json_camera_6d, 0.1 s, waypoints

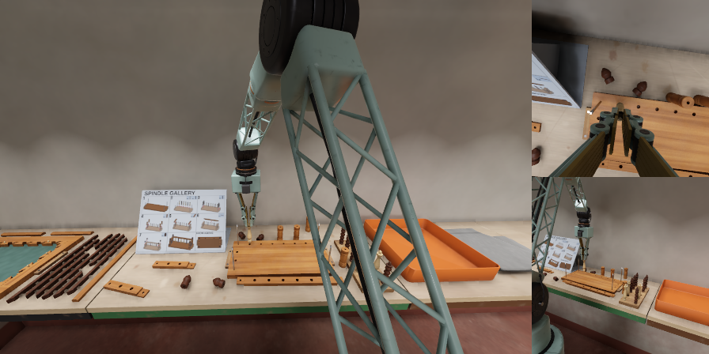R -80 206 829, 1 94 34, 100 -2 2, 8. Base. Head -21 20. Camera 1482, 0 -94 -34
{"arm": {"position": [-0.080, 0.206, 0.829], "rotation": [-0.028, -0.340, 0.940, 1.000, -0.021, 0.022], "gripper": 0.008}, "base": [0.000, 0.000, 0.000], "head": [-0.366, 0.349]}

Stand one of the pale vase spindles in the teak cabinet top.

{"arm": {"position": [-0.079, 0.206, 0.829], "rotation": [-0.028, -0.344, 0.938, 1.000, -0.009, 0.026], "gripper": 0.000}, "base": [0.000, 0.000, 0.000], "head": [-0.360, 0.349]}
